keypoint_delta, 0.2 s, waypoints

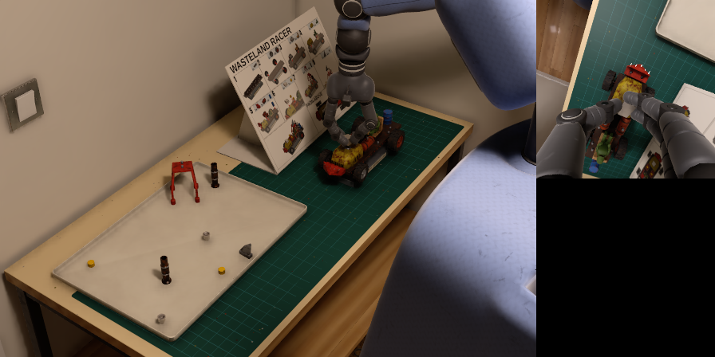R 182 1019 1552, 0 100 0, -96 0 27, 6, tips 0 -17 176, 15 5 176, -15 19 178. Base. Camera 1151, -1 59 80, 100 1 0

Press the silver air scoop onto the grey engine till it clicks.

R501500498492501505504501501t500513495i500497499m500483493 B500500500
